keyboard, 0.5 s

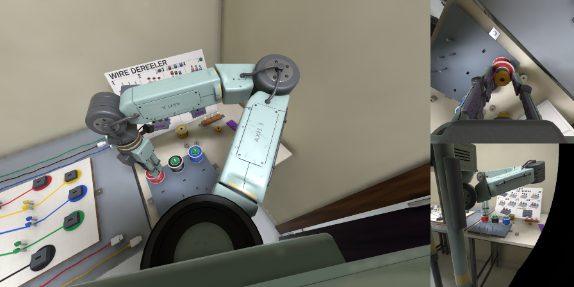R -225 460 234, 0 100 0, -95 0 32, 38. Base. Head -10 54. Camera 1338, 0 81 59, 100 0 0

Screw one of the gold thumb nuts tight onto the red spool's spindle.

> q62
